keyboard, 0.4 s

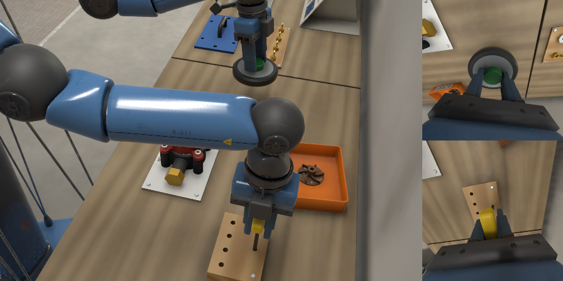R 88 598 415, -1 100 0, 97 0 -25, 22. L 117 586 884, 13 99 -9, 55 0 83, 39. Base. Camera 711, 1 70 72, 100 -2 0

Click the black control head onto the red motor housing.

R> f21 x22 L> a48 r49 s62 x39
